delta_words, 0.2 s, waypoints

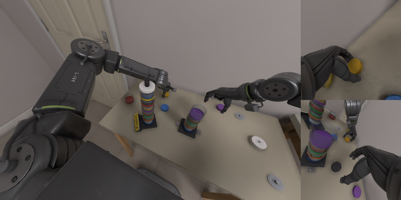R 288 357 280, 0 100 0, -56 0 83, 66, tips 12 0 104, 20 79 105, 5 79 105, -9 34 56, -18 33 50. L 99 469 471, 0 100 0, -44 0 -90, 52, tips 13 -4 105, 20 -69 105, 5 -69 105, -9 -34 56, -18 -33 50. Base. Camera 488, 0 75 66, 100 0 0

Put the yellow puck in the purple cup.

R left 1 ccw 1 open 1t500500500i500499500m500500500r500500500l500500500 L down 2 cw 1 tipright 1 close 11t500497500i500508500m500508500r500501500l500500500 B500500500
